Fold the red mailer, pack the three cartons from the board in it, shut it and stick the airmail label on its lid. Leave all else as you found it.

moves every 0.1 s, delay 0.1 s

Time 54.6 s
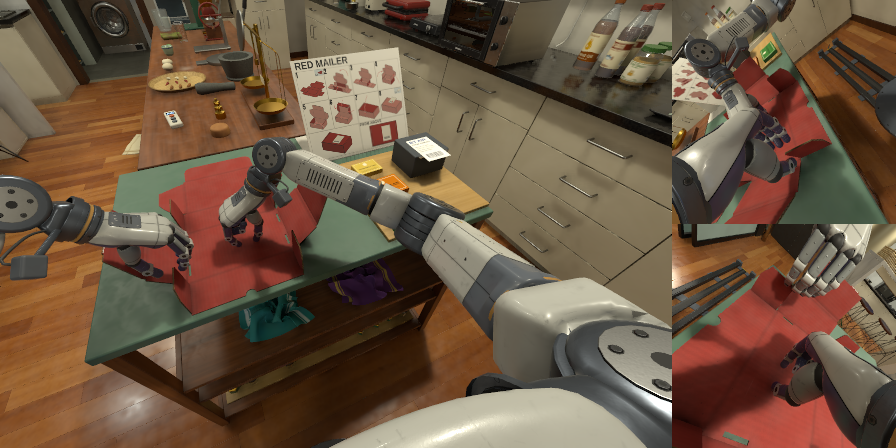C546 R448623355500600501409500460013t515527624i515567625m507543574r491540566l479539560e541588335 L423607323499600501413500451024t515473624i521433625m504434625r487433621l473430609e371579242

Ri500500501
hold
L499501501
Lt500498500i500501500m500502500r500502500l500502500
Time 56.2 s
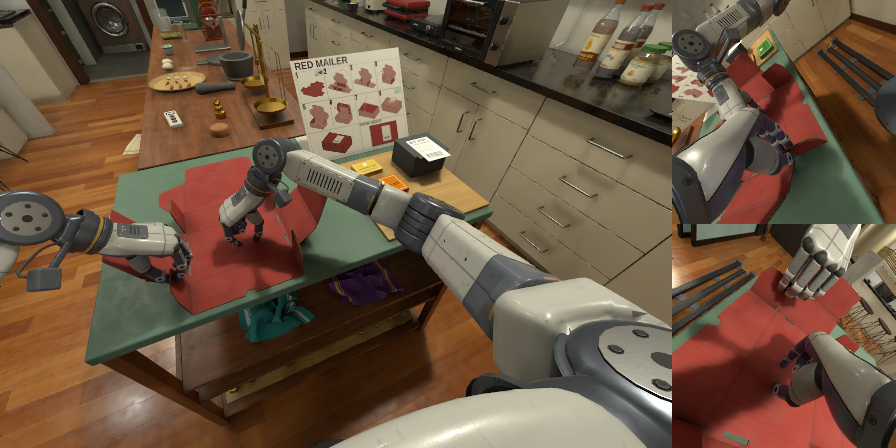C546 R448623355499600501408500460013t515527624i515567625m507543574r491540566l479539560e541589335 L423611323500600500413500452002t515464625i521447625m504446626r487448622l473446609e371581241

Lt501481494i499506497m501507498
Rt500501500 Lt503473489i499510494m501509497
L499503502i499511495m501510496
L499505502t503477490i499512495m500511495l500501500
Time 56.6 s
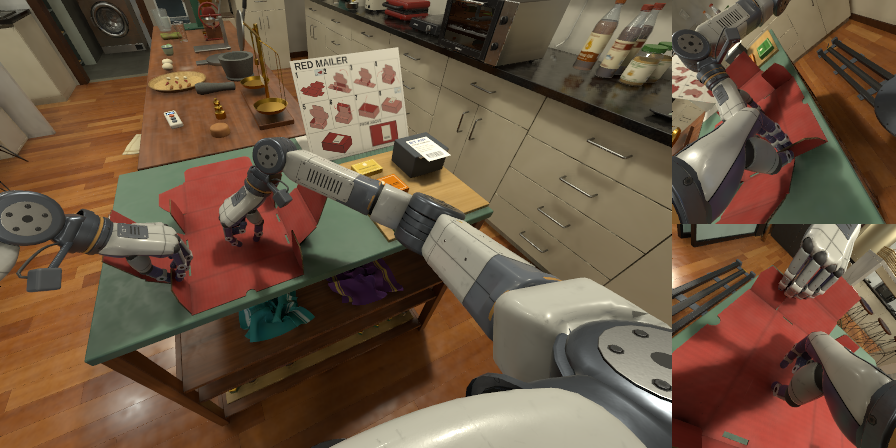C546 R447623355499600501408499460013t515527624i515566625m507543574r491540566l479539560e541589335 L423611323500600501412500452000t515460624i521448625m504446626r487452622l473450609e371581241

Rt500500501i499503501 L498505504499499499500
L497505507498499499500
L495505511497500499500
L494505513497500499500
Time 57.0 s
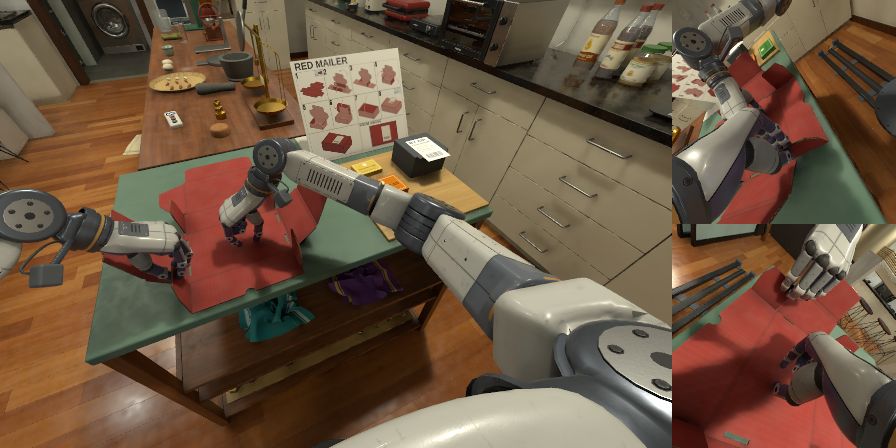C546 R447623356499600501408500460013t515528625i515567625m507543574r491540566l479539560e541589336 L423611325501600499413500451000t515460624i520448625m503447626r487453622l473451609e371581242

L493506515497499499500
L492508517497499499500
L491509518497500499500t502477490i500510495m502512494
Rt501499500 L491511519497500499500
